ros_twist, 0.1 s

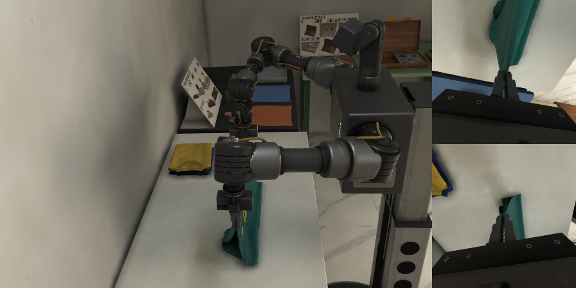R 456 -279 169, 0 0 -100, -100 0 0, 5. L 458 164 169, 0 -1 -100, -100 0 0, 5. Base. Camera 323 1253 1112, 14 -85 -50, -99 -11 -8

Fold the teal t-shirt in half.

right_twist: {linear: {x: -0.049, y: -0.001, z: 0.029}, angular: {x: 0.00, y: 0.00, z: 0.00}}
right_gripper: {position: 0.007}
left_twist: {linear: {x: -0.048, y: -0.001, z: 0.023}, angular: {x: 0.00, y: 0.00, z: 0.00}}
left_gripper: {position: 0.006}
cmd_vel: {linear: {x: 0.000, y: 0.000}, angular: {z: 0.00}}
